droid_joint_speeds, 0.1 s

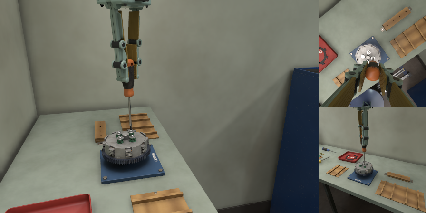R joints 3 32 100 0 48 2, 796 -37 269, 1 0 -100, -9 -100 0, 31. Torso joints 153. Base. Camera 429 524 395, 42 -85 -32, -90 -44 0

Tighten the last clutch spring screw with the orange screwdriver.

[0.00, 0.02, -0.03, -0.01, 0.03, 1.54, 0.88, 0.000, 0.000, 0.000, 0.00]
